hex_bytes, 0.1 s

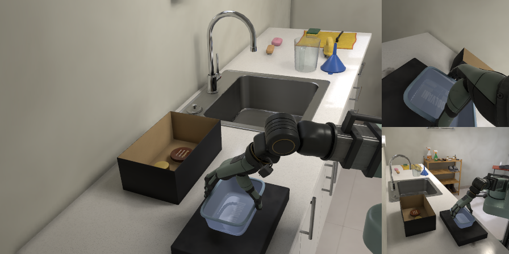R 55 640 767, 0 100 0, -89 0 45, 96, tips 16 -21 118, 21 113 120, 4 112 121, -12 111 119. Camera 728, -4 49 87, 100 7 0

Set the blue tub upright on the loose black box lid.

8008008008008008000008007E67E68008267E68008008007FB8167F4
